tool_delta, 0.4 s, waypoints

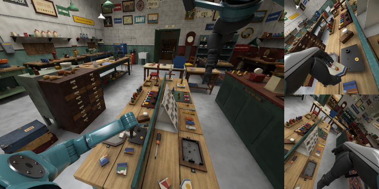R 209 74 313, 0 100 0, 55 0 84, 96, tips 15 -12 123, 21 106 124, 4 106 125. L -77 525 459, 0 100 0, 30 0 -96, 44, tips 15 -14 124, 21 -74 125, 4 -71 125. Base. Camera 663, 0 47 88, 100 0 0

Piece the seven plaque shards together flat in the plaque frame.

R500500500 L419440560501500458486t501486498i499510498m500505498
